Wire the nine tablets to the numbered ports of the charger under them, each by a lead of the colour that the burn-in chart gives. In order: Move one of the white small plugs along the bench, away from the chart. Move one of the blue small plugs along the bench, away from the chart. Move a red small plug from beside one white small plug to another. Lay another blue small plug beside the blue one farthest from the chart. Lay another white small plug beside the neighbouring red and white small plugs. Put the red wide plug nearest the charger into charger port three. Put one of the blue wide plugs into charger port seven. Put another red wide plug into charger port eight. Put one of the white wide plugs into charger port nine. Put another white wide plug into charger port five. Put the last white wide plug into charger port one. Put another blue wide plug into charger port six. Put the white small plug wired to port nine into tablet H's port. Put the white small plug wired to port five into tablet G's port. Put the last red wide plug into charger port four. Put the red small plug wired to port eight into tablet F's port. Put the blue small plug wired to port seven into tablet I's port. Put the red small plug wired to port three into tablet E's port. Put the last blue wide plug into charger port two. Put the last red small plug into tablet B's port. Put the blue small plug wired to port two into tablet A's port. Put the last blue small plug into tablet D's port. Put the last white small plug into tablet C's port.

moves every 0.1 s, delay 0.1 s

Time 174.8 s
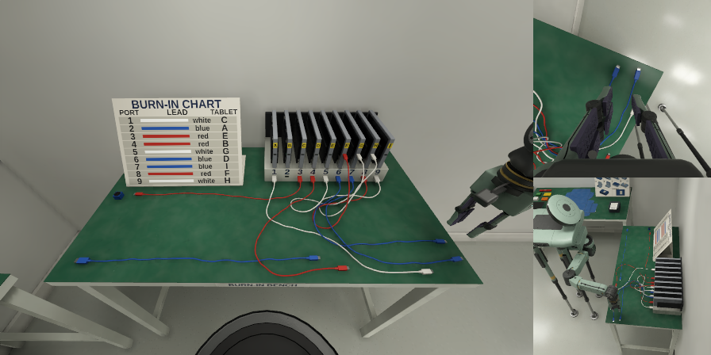C543 R620608326500600500531500405029e586559243 E500543

R505536490500508500500
R502529496
R500520499e501507499
R500511500500500500500
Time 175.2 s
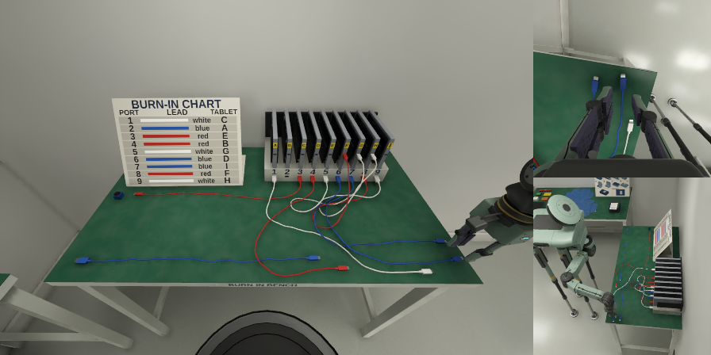C543 R623623320500600500515500401029e587566237 E500543

hold
R500500500
hold
R500501500500500500490
R501505500500501500500
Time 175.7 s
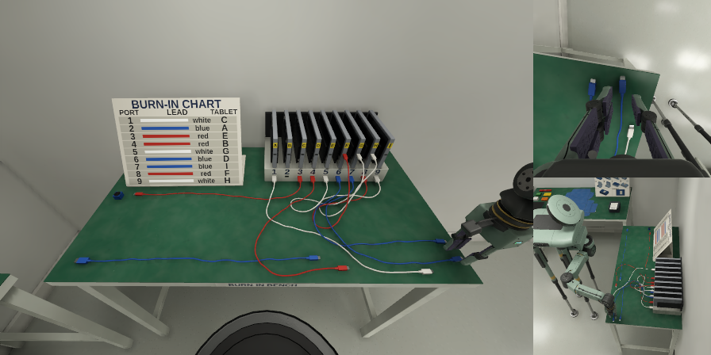C543 R623626320500600500515500401029e587567237 E500543

R501510499
R501512499
R501512500
R500510500
